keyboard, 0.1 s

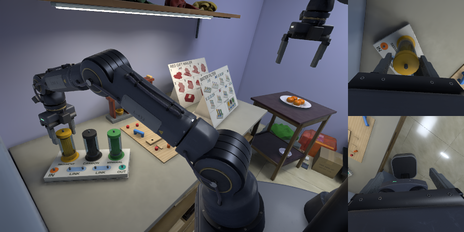R 444 117 642, 0 100 0, 99 0 -12, 110. L -400 465 576, 0 100 0, 42 0 91, 67. Base. Camera 603, 4 50 86, 100 -8 0

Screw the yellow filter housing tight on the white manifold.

L> q12
